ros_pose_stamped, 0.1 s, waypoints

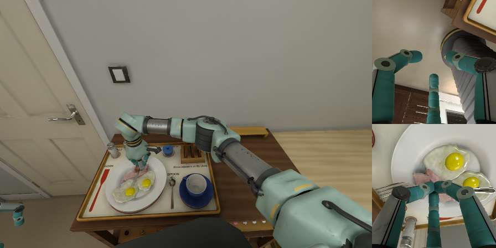R 524 61 93, -1 0 -100, -58 82 0, 3, tips 0 -7 146, 6 3 146, -13 7 146. L 338 409 189, 0 1 -100, 61 -79 0, 44, tips 0 30 147, 26 -15 147, -26 -15 147. Base. Head -16 40. Camera 108 -29 651, 74 -20 -65, -27 -96 0
right_pose: {position: {x: 0.5241, y: 0.0609, z: 0.0926}, orientation: {x: 0.303, y: -0.953, z: -0.001, w: 0.004}}
right_gripper: {position: 0.0030}
right_thumb: {thumb_x: 0.0000, thumb_y: -0.0066, thumb_z: 0.1456}
right_index: {index_x: 0.0063, index_y: 0.0034, index_z: 0.1457}
right_middle: {middle_x: -0.0130, middle_y: 0.0070, middle_z: 0.1462}
left_pose: {position: {x: 0.3383, y: 0.4092, z: 0.1893}, orientation: {x: -0.947, y: -0.322, z: -0.003, w: 0.002}}
left_gripper: {position: 0.0437}
left_thumb: {thumb_x: 0.0000, thumb_y: 0.0298, thumb_z: 0.1466}
left_index: {index_x: 0.0257, index_y: -0.0149, index_z: 0.1465}
left_middle: {middle_x: -0.0260, middle_y: -0.0153, middle_z: 0.1467}
base: {forward: 0.0000, left: 0.0000, turn_left: 0.000}
head: {pan: -0.271, tilt: 0.698}

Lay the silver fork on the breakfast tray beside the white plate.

right_pose: {position: {x: 0.5242, y: 0.0671, z: 0.0921}, orientation: {x: 0.303, y: -0.953, z: 0.003, w: 0.004}}
right_gripper: {position: 0.0000}
right_thumb: {thumb_x: 0.0000, thumb_y: -0.0001, thumb_z: 0.1423}
right_index: {index_x: -0.0035, index_y: -0.0018, index_z: 0.1402}
right_middle: {middle_x: -0.0025, middle_y: 0.0011, middle_z: 0.1410}
left_pose: {position: {x: 0.3381, y: 0.4153, z: 0.1872}, orientation: {x: -0.947, y: -0.321, z: -0.002, w: -0.005}}
left_thumb: {thumb_x: 0.0000, thumb_y: 0.0284, thumb_z: 0.1459}
left_index: {index_x: 0.0264, index_y: -0.0157, index_z: 0.1466}
left_middle: {middle_x: -0.0263, middle_y: -0.0154, middle_z: 0.1468}
base: {forward: 0.0184, left: 0.0737, turn_left: 0.177}
head: {pan: -0.271, tilt: 0.685}
